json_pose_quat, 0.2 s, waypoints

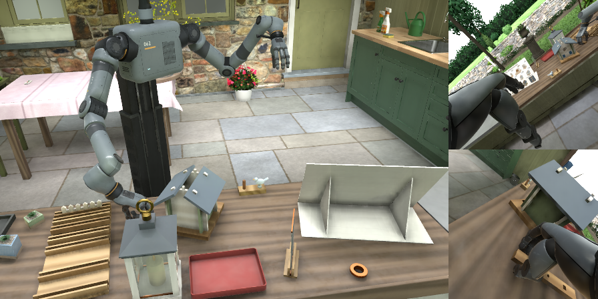R 543 -481 840, 0 0 -100, 67 74 -1, 36, tips 16 20 123, 26 73 125, 6 73 125, -13 40 66. L 503 400 1205, 17 -14 -98, -74 63 -22, 96, tips 17 13 122, 29 -106 123, 6 -107 125, -18 -107 121. Base. Camera 1466 -963 1640, -62 63 -47, 72 69 -3
{"right": {"position": [0.543, -0.481, 0.840], "rotation": [0.001, -0.358, -0.934, 0.002], "gripper": 0.036, "thumb": [0.016, 0.020, 0.123], "index": [0.026, 0.073, 0.125], "middle": [0.006, 0.073, 0.125], "ring": [-0.013, 0.040, 0.066]}, "left": {"position": [0.503, 0.400, 1.205], "rotation": [0.050, -0.417, 0.902, -0.098], "gripper": 0.096, "thumb": [0.017, 0.013, 0.122], "index": [0.029, -0.106, 0.123], "middle": [0.006, -0.107, 0.125], "ring": [-0.018, -0.107, 0.121]}, "base": [0.000, 0.000, 0.000]}

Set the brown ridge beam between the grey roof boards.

{"right": {"position": [0.542, -0.481, 0.838], "rotation": [0.001, -0.358, -0.934, 0.003]}}
